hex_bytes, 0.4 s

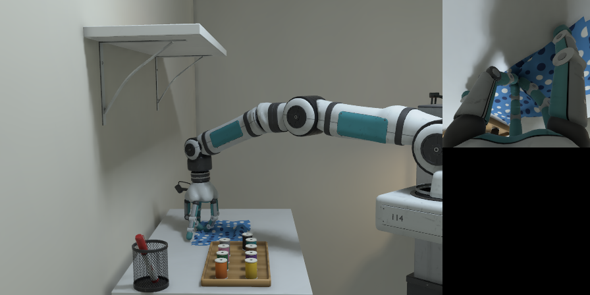R -62 447 1628, 4 100 0, 100 -4 -7, 4, tips 0 -8 141, 92 -30 144, 8 7 143, -8 7 142, -100 -33 140. Camera 1410, 0 12 99, 100 2 0

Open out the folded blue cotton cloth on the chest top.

802840734856805800FFF8008008008077F77F6800800800800800800800800800
